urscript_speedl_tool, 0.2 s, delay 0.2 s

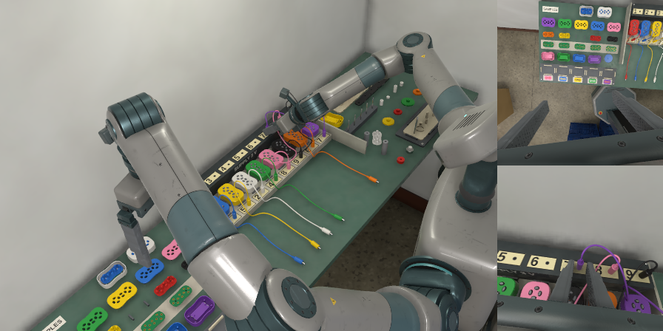R -5 1184 1368, -53 71 46, 66 0 75, 24. L -197 742 590, 0 100 0, 48 0 88, 128. Base. Camera 1264, -5 70 71, 100 7 0

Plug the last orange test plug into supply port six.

speedl(in_tool([-0.002, 0.003, -0.142, 0.00, -0.64, 0.00]), a=5) # right
rq_move(206) # right
speedl(in_tool([-0.001, 0.002, -0.001, 0.00, 0.00, 0.00]), a=5) # left
rq_move(0) # left
set_base([0.000, 0.000, 0.00])
